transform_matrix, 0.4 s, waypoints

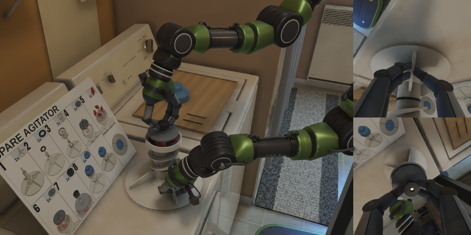R 575 277 226, -7 -13 -99, -55 -82 15, 24, tips 0 -23 145, 12 17 146, -12 18 146. L 526 340 39, 28 -36 -89, 78 62 0, 0, tips 0 9 145, 12 -7 146, -12 -8 146. Base. Camera 341 1038 776, 21 -80 -56, -97 -26 1
right matrix: 0.830 -0.554 -0.068 0.575 -0.558 -0.819 -0.132 0.277 0.018 0.148 -0.989 0.226; gripper: 0.024; thumb: 0.000 -0.023 0.145; index: 0.012 0.017 0.146; middle: -0.012 0.018 0.146
left matrix: -0.557 0.782 0.280 0.526 0.697 0.623 -0.355 0.340 -0.452 -0.003 -0.892 0.039; gripper: 0.000; thumb: 0.000 0.009 0.145; index: 0.012 -0.007 0.146; middle: -0.012 -0.008 0.146
base: 0.000 0.000 0.000

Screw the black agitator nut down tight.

right matrix: 0.896 -0.444 -0.031 0.575 -0.443 -0.884 -0.148 0.279 0.038 0.147 -0.988 0.227; gripper: 0.032; thumb: 0.000 -0.028 0.145; index: 0.012 0.022 0.146; middle: -0.012 0.023 0.146
left matrix: -0.551 0.786 0.279 0.526 0.700 0.618 -0.358 0.339 -0.454 -0.001 -0.891 0.041; thumb: 0.000 -0.016 0.131; index: 0.012 0.015 0.133; middle: -0.012 0.015 0.132
